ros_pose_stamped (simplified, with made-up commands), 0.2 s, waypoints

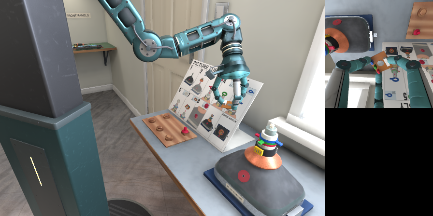R 245 -437 237, 5 -12 -99, 94 34 1, 46, tips 0 -30 152, 27 16 152, -28 16 153. Base. Camera -409 -443 523, 83 33 -45, 37 -93 0
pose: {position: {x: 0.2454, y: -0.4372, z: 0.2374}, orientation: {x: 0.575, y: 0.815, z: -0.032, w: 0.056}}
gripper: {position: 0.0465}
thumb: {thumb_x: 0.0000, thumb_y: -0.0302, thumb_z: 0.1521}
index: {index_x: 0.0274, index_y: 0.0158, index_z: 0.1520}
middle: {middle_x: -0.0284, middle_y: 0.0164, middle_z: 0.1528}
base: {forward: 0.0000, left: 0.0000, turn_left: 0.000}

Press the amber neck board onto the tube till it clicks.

pose: {position: {x: 0.1897, y: -0.4593, z: 0.2774}, orientation: {x: 0.348, y: 0.937, z: -0.001, w: 0.003}}
gripper: {position: 0.0322}
thumb: {thumb_x: 0.0000, thumb_y: -0.0194, thumb_z: 0.1485}
index: {index_x: 0.0144, index_y: 0.0098, index_z: 0.1479}
middle: {middle_x: -0.0134, middle_y: 0.0064, middle_z: 0.1467}
